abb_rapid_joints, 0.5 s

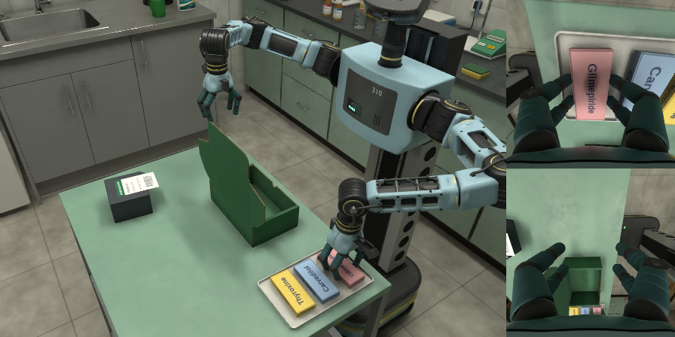R joints 113 51 -94 94 106 -103 -136, 483 -244 211, 0 0 -100, -100 0 0, 69, tips 19 -43 131, 19 43 131, -19 43 131, -19 -43 131. L joints 107 65 -117 110 93 -77 -134, 446 293 22, 0 0 -100, 100 5 0, 46, tips 19 31 131, 19 -31 131, -19 -31 131, -19 31 131. Torso joints 595. Base. Camera 1005 769 850, -43 -68 -60, -84 54 0
T_ROB_R: MoveAbsJ [112.8,50.9,-93.7,93.7,105.6,-103.0,-135.6], vmax, fine, tool0;
T_ROB_R: g_MoveTo 69.0;
T_ROB_R: Set_thumb [18.6,-42.6,131.0];
T_ROB_R: Set_index [18.6,42.6,131.0];
T_ROB_R: Set_middle [-18.6,42.6,131.0];
T_ROB_R: Set_ring [-18.6,-42.5,131.0];
T_ROB_L: MoveAbsJ [106.9,64.9,-116.9,109.7,92.9,-76.7,-134.1], vmax, fine, tool0;
T_ROB_L: g_MoveTo 45.7;
T_ROB_L: Set_thumb [18.6,30.8,130.5];
T_ROB_L: Set_index [18.6,-31.0,131.0];
T_ROB_L: Set_middle [-18.6,-31.0,131.0];
T_ROB_L: Set_ring [-18.6,30.9,130.9];
Set_torso [595.0];
Set_base [0.0,0.0,0.0];

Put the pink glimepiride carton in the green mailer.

T_ROB_R: MoveAbsJ [112.7,51.0,-93.7,93.9,105.6,-102.8,-135.6], vmax, fine, tool0;
T_ROB_R: g_MoveTo 69.1;
T_ROB_R: Set_thumb [18.6,-43.4,130.3];
T_ROB_R: Set_index [18.6,42.9,130.7];
T_ROB_R: Set_middle [-18.6,42.9,130.7];
T_ROB_R: Set_ring [-18.6,-42.9,130.7];
T_ROB_L: MoveAbsJ [111.0,64.0,-114.6,110.0,96.6,-81.6,-133.4], vmax, fine, tool0;
T_ROB_L: g_MoveTo 30.7;
T_ROB_L: Set_thumb [18.6,18.7,128.0];
T_ROB_L: Set_index [18.6,-11.7,126.2];
T_ROB_L: Set_middle [-18.6,-11.6,126.2];
T_ROB_L: Set_ring [-18.6,11.5,126.2];
Set_torso [596.2];
